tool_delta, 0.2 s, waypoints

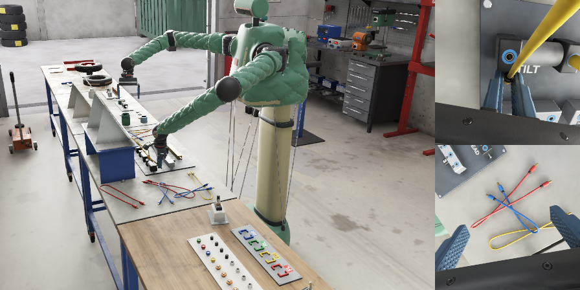R -542 774 2631, 4 95 -32, -99 1 -11, 110. L -295 1009 2141, -8 99 14, -32 -16 94, 12. Base. Camera 1866, 1 38 92, 100 -2 0

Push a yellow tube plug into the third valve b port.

R500500500499500501500 L495530434499499500488 B500500500
